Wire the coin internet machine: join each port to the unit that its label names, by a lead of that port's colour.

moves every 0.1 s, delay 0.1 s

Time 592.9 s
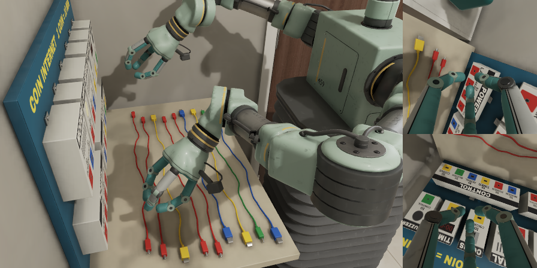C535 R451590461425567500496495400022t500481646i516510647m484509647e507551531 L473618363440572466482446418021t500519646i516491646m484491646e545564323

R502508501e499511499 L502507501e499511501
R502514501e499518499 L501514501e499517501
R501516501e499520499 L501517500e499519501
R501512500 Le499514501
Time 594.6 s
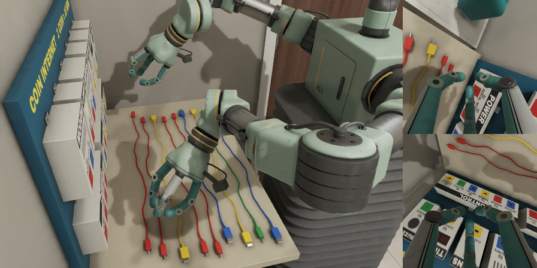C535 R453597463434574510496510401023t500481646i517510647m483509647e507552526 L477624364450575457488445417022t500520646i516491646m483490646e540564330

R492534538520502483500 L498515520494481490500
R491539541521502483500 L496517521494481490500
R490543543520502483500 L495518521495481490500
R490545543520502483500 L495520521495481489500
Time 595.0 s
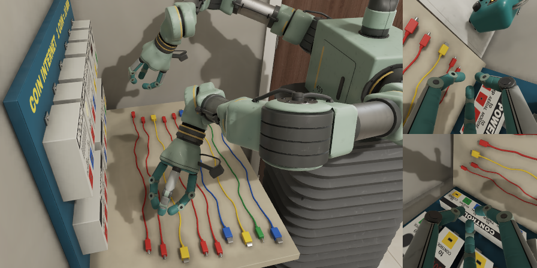C535 R451606474448581528498531405023t500481646i517510647m483509647e506553524 L477629369468577444498441419022t500520646i516491646m483490646e530560344

R489548543520501483500 L495522520495481489500
R489550541520501483500 L494523520495481490500
R487552539520501483500 L491523517495481490500
R484553532520501484500 L486523513495483491500
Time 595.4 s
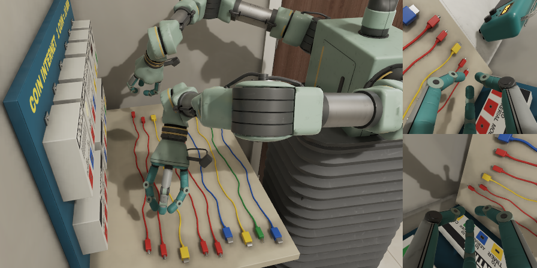C535 R448621487463581545504550413023t500481646i517510647m483509647e503560522 L476635375488576436507436423022t500520646i516491646m483490646e522562361

R480551524518501485500 L481522509496484492500
R477547513516501487500 L477520504497487493500
R477542504514501489500 L475518499497488494500
R481536499511501492500 L477516496498491495500
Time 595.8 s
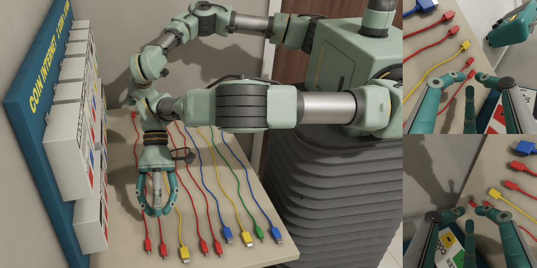C535 R442636497477576561512564424023t500481646i517510647m483509647e499572514 L471642378507573432514432428022t500520646i516491646m483490646e516570376

R486529497508500495500 L481513495498493497500
R492518497 L488509496499496498500
R497509498502500499500 L495504497
hold
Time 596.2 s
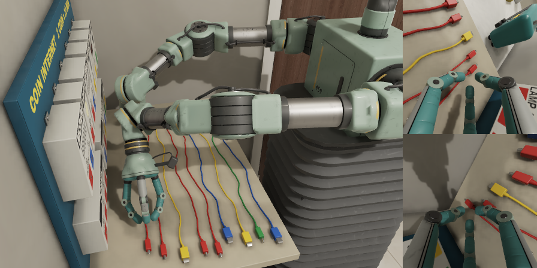C535 R437646497483571568517570431023t500481646i517510647m483509647e498583502 L464647377517571432517430431022t500520646i516491646m483490646e514581387

hold
hold
hold
hold
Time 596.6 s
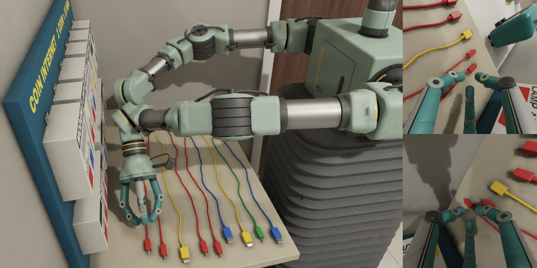C535 R436648496483571569517571431023t500481646i517510647m483509647e498585500 L464648377517571431517429431022t500520646i516491646m483490646e514583388

hold
R502498499 L503498499
L504498498
hold
R502498499
R502498499
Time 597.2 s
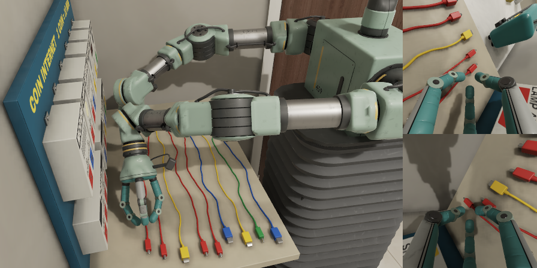C535 R436648496483571569517571431023t500481646i517510647m483509647e498585500 L464648377517571431517429431022t500520646i516491646m483490646e514583387

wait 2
R500502507 L504504492500501500500
R499506514 L506509484500502500500
R497510521 L508514477
R497511523 L508516475500502500500
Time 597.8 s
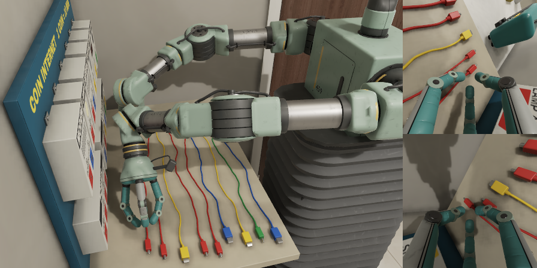C535 R436648497483571569517571431023t500481646i517510647m483509647e498585501 L464648375517571431516429431022t500520646i516491646m483490646e515583386

R498509520 L507514478
R498506515 L506511483
R497503509 L505506489
R496501504 Lt500496500i496502500m503502500
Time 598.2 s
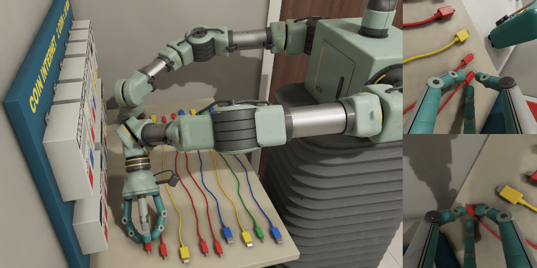C535 R434652503483571569517571431023t500481646i517510647m483509647e498588504 L466653368516571431515429431022t500520646i516491646m483490646e515584379

R495501501 L503502497m504502500
R494501498 L502504499t500496500i496502500
R492502497 Lt500496500i496502500m504502500
R492502496 Lt500496500i500499500m499499500
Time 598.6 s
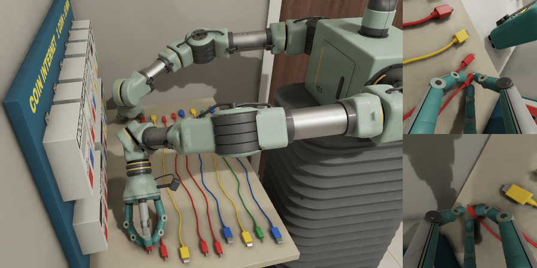C535 R432653505483571569517571431023t500481646i517509647m483509647e498589503 L466654367516571431515429431015t500516646i513493646m486493646e515585378

R494502497 Lt500496500
R497502498t500504500i496499500m504498500 Lt500496500
R501503499t500505500i495498500m505498500 L502501499t500496500m499497501
R504504500t500505500i495498500m505498500
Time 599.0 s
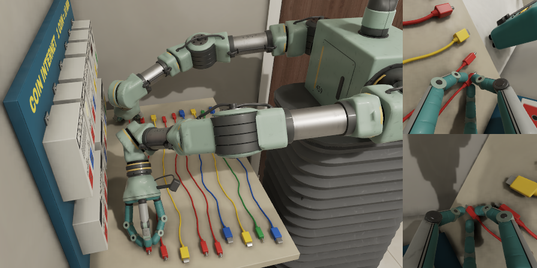C535 R430654504483571569517571431021t500482646i517509647m484509647e498591498 L466655367516571431515429431010t500511646i513495646m486495645e515585378

R504504500t500505500i495498500m505497500 Lt500496498i494501498m505500499
Rt500505500i499501500m501501500 Lt500491495i487505494m511504495
Rt500505500i500502500 Lt500488493i483508491m516507492
Rt500505500
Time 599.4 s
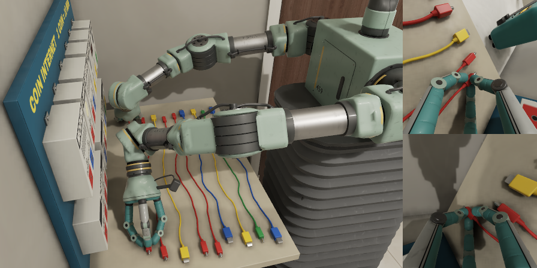C535 R430655503483571569517571431010t500489647i513505647m487505647e498592498 L466655367516571431515429431007t500509646i512495645m487495645e515586378

Rt500501500i498501500m503502500
Rt500504497i492498497m509498496
Rt500509494i486494493m515494492
Rt500512493i483493490m518492490
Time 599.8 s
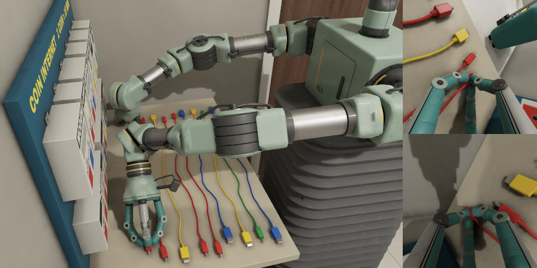C535 R430655504483571569517571431008t500491646i512505646m487504646e498592498 L466655367516570431515429431006t500508645i512496645m488496645e515586378

hold
Rm517494491
Ri484494491
hold
R504498500 L502499501
R507488496500498500500 L504489505500502500500
R512476493500495500500 L506477510500505500500
R519466490501489500500 L511466514499511500500
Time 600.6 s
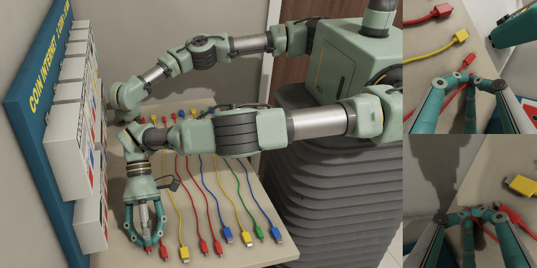C535 R430655504483570569517571432005t500493645i512504646m488504646e498592498 L466655367516570431515429431005t500507645i512496645m488496645e515585378

R525461490501483501500t500507496i483494491m518493490 L516461515499517501500
R530467486502478501500 L519467517498522500500
R532476481502476501500 L519476518498524500500
R531485475502474501500 L517485520498525500500
